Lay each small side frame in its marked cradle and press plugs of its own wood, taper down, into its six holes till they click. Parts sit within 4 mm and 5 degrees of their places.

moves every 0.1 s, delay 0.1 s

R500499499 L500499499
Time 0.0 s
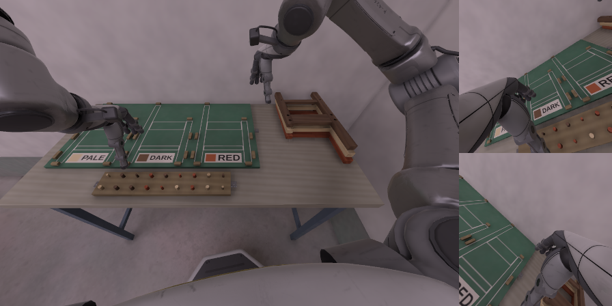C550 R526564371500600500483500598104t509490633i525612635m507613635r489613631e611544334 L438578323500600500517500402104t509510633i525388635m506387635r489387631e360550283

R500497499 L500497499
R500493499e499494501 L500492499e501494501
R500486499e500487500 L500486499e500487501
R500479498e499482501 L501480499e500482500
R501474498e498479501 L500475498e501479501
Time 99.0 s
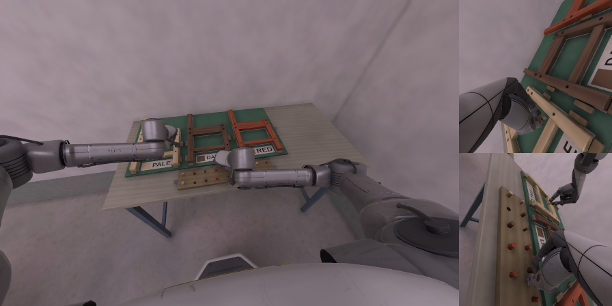C550 R498657361517595527415500553010t515532634i517569636m506547580r489543572e597611319 L428644385469595505483500401000t517460634i518442636m507451568r489453560e376568300

R501499500 L501499499t499491497
R502499500 L502499499t499491497
Lt500491497
Lt500491497
Lt500491497
Lt500491497
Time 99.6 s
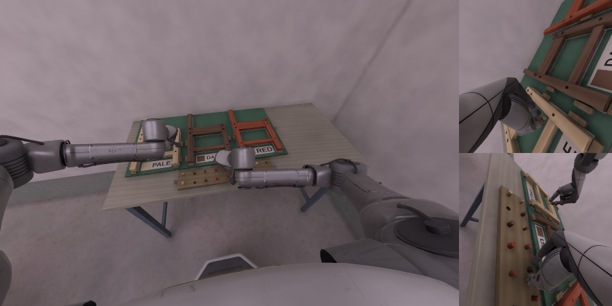C550 R498657361517595527415500553010t515532634i517569636m506547580r489543572e598611318 L428644385469595505483500401000t517460634i518442636m507451568r489453560e376568301

R500500499t501504500i500495500 Lt500491497
Rt501505500i500494500 Lt500491497
R499500499t501505500i501493500 Lt500491497
Rt501505500i501494500 Lt500491497
Rt501505500i501494500 Lt500491497
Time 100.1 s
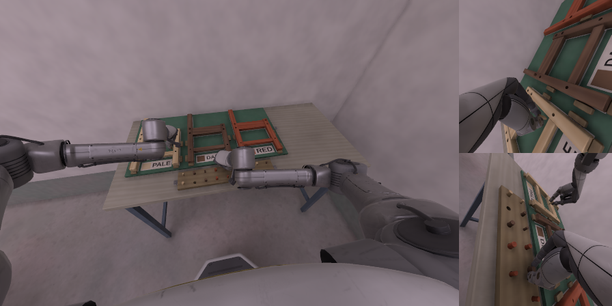C550 R498657361517595527415500553002t516537635i517563636m506547580r489543572e598611318 L428644385469595505483500401000t517461634i518442636m507451568r489453560e376568301

Rt500502499i500496499 Lt500491497
Rt500506498i501492497m500500498r500501498 Lt500491497
Rt500508497m501500496r500500497 Lt500491498
Rt501505498i501496498r500500497 Lt500491498
Rt500504499m500500497r500500497 Lt500490497
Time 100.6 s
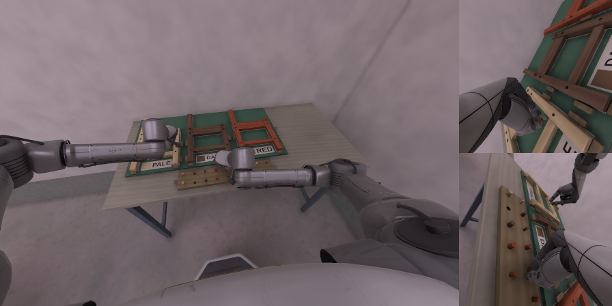C550 R498657361517595527415500553000t516537634i517561636m507547577r489543569e597611318 L428644385469595505483500401000t517461634i518443636m507451568r489453560e376568300

Rt500504499m500500497r500500497 Lt500490497i501509497
Rt500504499r500501498 Lt500491497
Lt500491497
Lt500491497
R500498499 Lt500491497
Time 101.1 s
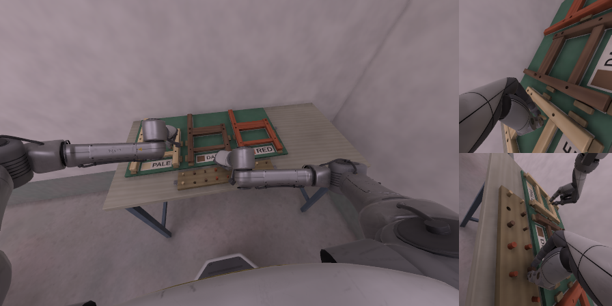C550 R498657361517595527415500553001t516537634i518561635m507547574r489544566e597611318 L428644385469595505483500401000t517461634i518442636m507451568r489453560e376568300

R500494499 Lt500491497
R500488500500501500500 Lt500491497
R501481500 Lt500491497
R500475506500503500500 Lt500491497
R499470515500504500500 Lt500491497
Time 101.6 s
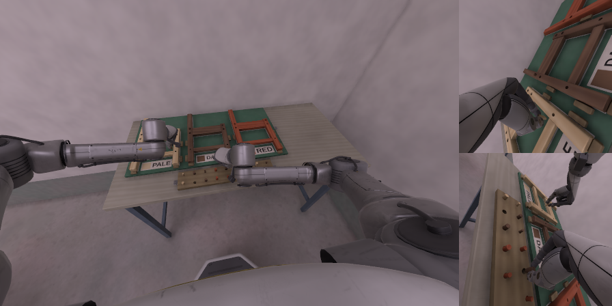C550 R498652361517595527416500554001t516537634i518561635m507547574r489544566e597610320 L428644385469595505483500401000t517461634i518442636m507451568r489453560e376568301

R497472528500506500500 Lt500491497
R496481542500507500500e485482520 Lt500491498
R495489550500507500500e482483519 Lt500491498
R495492553500507500500t501506499r500500499e479486517 Lt500490497
R496494553501508500500t501506498i501494498m500500499e477489516 Lt500490497
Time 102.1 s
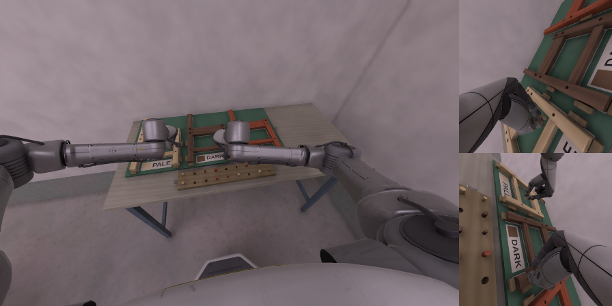C550 R496642380520595524422501563001t516537634i518561635m507547574r489544566e592602328 L428644385469595505483500401000t517461635i518442636m507451568r489453560e376569300

R496494553501508500500t501507498i501493498m500500498r500501498 Lt500491497
R496494553501507500500t501508498i501492498m500500497r500501498 Lt500491497
R495494553501507500500m500500497r500501497 Lt500491497
R496494553501507500500i501492497m500501497 Lt500491497
R496494553501507501500t501508497r500501498 Lt500491497
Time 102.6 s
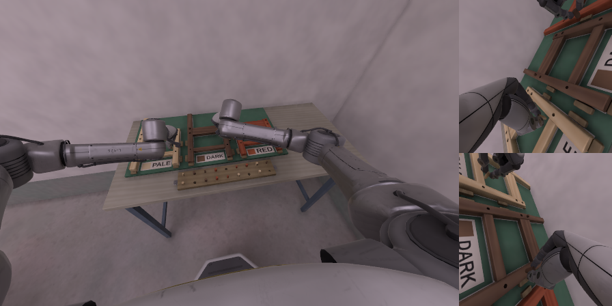C550 R494639408524595520432502573000t516538634i517561636m507547570r489546562e578595336 L428644385469595506483500401000t517461634i518442636m507451568r489453560e376568300

R496494551502507501500m500501498 Lt500491497
R496494549502507500500 Lt500491497
R496496543502506500500e458482509 Lt500491497
R497499534502505500500 Lt500491497
R499502522 Lt500491497
